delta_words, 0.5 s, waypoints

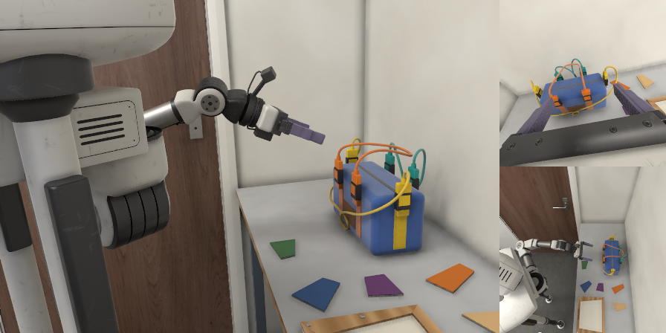R 117 191 888, 90 41 11, 13 -2 -99, 110. Base. Camera 467, -2 28 96, 100 6 0

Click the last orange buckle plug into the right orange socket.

done
